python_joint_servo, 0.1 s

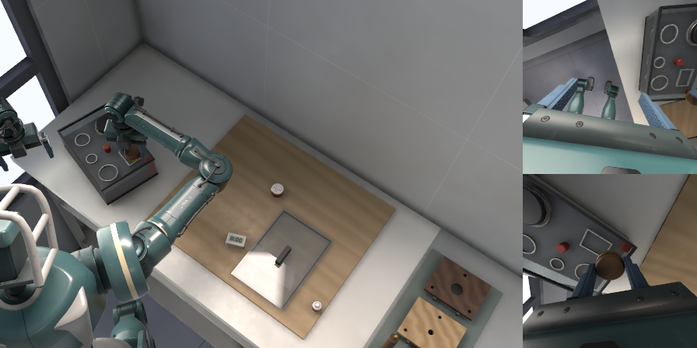R joints 76 60 -66 102 86 -104 68, 454 -312 937, 0 0 -100, -47 -88 0, 49. L joints 108 5 -91 75 -73 95 -109, 463 -41 1028, 0 0 -100, 0 -100 0, 110. Torso joints 335. Base. Camera -528 -288 2386, 46 -21 -86, -36 -93 3
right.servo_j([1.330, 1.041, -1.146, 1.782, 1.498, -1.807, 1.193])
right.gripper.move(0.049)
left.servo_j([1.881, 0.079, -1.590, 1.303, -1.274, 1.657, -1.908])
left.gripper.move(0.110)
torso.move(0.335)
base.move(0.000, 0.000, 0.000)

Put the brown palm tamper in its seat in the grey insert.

right.servo_j([1.329, 1.041, -1.165, 1.786, 1.495, -1.785, 1.198])
right.gripper.move(0.044)
left.servo_j([1.879, 0.081, -1.591, 1.306, -1.275, 1.654, -1.907])
torso.move(0.336)
